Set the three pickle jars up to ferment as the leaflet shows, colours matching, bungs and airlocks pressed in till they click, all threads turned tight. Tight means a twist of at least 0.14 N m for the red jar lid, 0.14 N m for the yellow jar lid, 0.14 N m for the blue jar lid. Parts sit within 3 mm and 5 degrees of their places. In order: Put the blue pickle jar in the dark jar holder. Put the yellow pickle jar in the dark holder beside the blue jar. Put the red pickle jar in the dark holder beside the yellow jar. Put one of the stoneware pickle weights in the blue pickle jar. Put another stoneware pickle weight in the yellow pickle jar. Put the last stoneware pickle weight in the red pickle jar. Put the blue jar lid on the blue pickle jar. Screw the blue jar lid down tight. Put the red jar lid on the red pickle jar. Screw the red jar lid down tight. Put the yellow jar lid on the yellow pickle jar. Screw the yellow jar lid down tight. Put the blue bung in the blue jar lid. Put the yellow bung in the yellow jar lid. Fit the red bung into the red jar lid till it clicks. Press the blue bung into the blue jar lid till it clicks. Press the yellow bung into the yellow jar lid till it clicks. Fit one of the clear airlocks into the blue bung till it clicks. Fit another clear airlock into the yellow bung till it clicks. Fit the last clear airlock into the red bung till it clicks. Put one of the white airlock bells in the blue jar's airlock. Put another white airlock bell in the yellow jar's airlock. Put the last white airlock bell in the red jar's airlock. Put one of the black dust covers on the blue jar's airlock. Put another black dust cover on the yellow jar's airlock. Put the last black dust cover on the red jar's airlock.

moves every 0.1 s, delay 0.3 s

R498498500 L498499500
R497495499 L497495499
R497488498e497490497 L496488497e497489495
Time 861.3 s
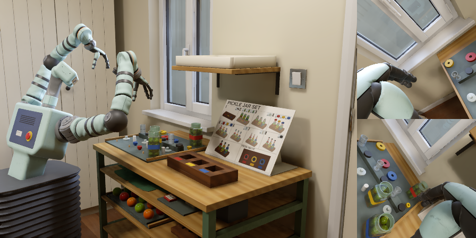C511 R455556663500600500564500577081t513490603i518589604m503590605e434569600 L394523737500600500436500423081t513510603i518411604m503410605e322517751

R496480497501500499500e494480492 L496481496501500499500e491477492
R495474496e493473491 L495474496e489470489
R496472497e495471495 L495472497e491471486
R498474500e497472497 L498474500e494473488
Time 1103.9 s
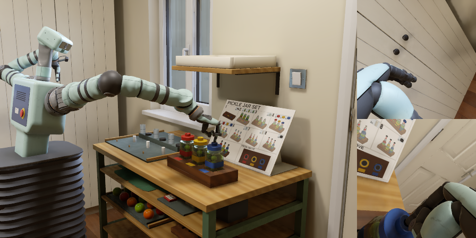C511 R533589595515599501597485483000t518537568i515540604m505537562e438530570 L317545792501600499526499403081t513510603i518411604m503410605e256532759

R492489509i499502501
R486491520500501500500i499504501
R480495529500502500500
R477498533
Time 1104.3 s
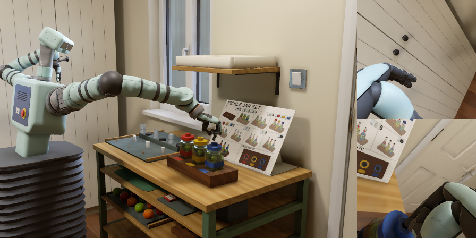C511 R533587596514599501598486483000t518537568i515536603m505537562e437530570 L317544792500600500526500403081t513510603i518411604m503410605e255532759

R478499532500501500500
R483499524
R489500515i500501501
R494500507
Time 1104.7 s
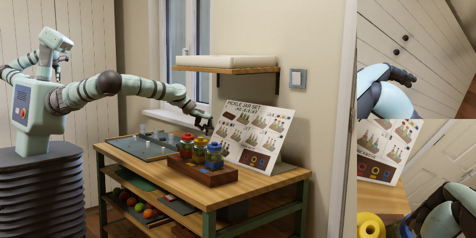C511 R525585608515599501597485481000t518537568i515538604m505537562e436529569 L317544792500600500526500403081t513510603i518411604m503410605e255532759

R498500502
Ri500502501
hold
hold
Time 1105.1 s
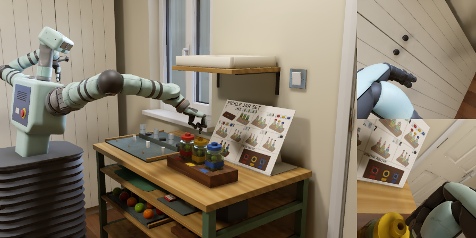C511 R520585615515599501597485480000t518537568i515539604m505537562e437529570 L317545792500600500526499403081t513510603i518411604m503410605e255532759

R499502499
R499505499
R499506500
R499505500
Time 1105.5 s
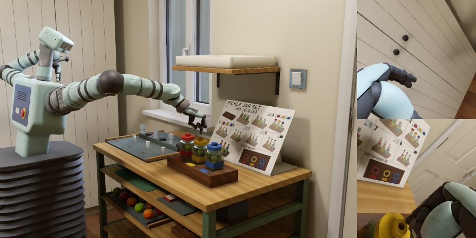C511 R520585615515599501597486480000t518537568i515541605m505537562e437529570 L317545792500600500526499403081t513510603i518411604m503410605e255532759

R499504499
R499504499
R499505499
R500507499i500499500
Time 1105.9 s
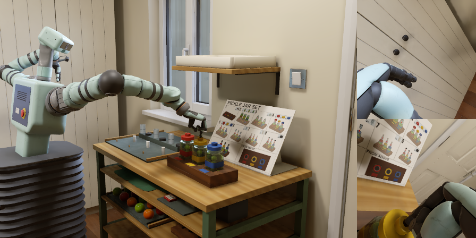C511 R520588615515599501597486480000t518537568i515541605m505537562e437529570 L317545792500600500526499403081t513510603i518411604m503410605e255532759

R500509499500501501500
R500511499i500498499
R500512498i500497499
R500513498
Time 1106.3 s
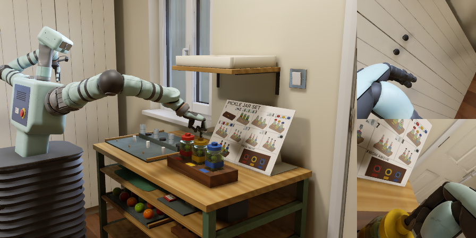C511 R520588616516599501597485480000t518537568i515542605m505537562e438529570 L316545792501600500526499403081t513510603i518411604m503410605e255532759

Ri500497499
Ri500497499
hold
Ri500496499
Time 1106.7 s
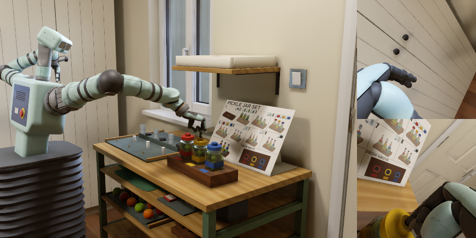C511 R520589616516599501597484480000t518537568i514542605m505537562e438529571 L316545792501600499526499403081t513510603i518411604m503410605e256532759

hold
Ri500497499
Ri500498500
R500510498
R500508498i500497499
R500505498
R500501499
